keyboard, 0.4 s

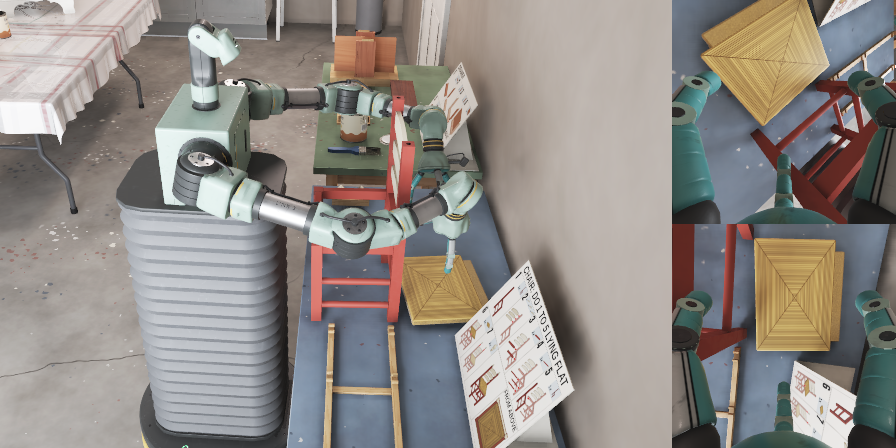R 301 994 1424, -3 89 45, 92 20 -35, 142, tips 0 -82 146, 71 41 146, -71 41 146. L 310 1016 1641, 4 82 -57, 9 -57 -82, 133, tips 0 75 146, 64 -37 147, -65 -37 147. Base. Camera 1244, 1 56 83, 100 -2 0

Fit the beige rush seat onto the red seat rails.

R> f39 L> a1 f38
